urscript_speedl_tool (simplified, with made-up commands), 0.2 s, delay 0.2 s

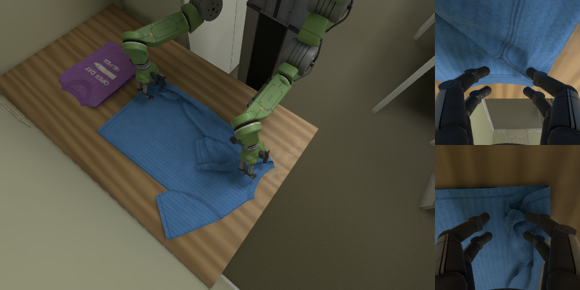R -278 807 643, 2 100 2, 62 -2 78, 54, tips 18 -35 147, 18 35 146, -18 34 147, -18 -35 147. L 157 803 277, 26 95 -17, 61 -3 79, 56, tips 18 36 147, 18 -36 147, -18 -35 147, -18 36 147. Base. Camera 1576, 1 91 41, 100 -1 0

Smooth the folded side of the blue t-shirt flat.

right: speedl(in_tool([0.002, 0.000, 0.027, 0.00, 0.00, 0.00]), a=5)
right: rq_move(146)
right: set_thumb([0.000, 0.000, 0.000])
right: set_index([0.000, 0.000, 0.000])
right: set_middle([0.000, 0.000, 0.000])
right: set_ring([0.000, 0.000, 0.000])
left: speedl(in_tool([0.004, -0.001, 0.028, 0.00, 0.00, 0.00]), a=5)
left: rq_move(141)
left: set_thumb([0.000, 0.000, 0.000])
left: set_index([0.000, 0.000, 0.000])
left: set_middle([0.000, 0.000, 0.000])
left: set_ring([0.000, 0.000, 0.000])
set_base([0.000, 0.000, 0.00])
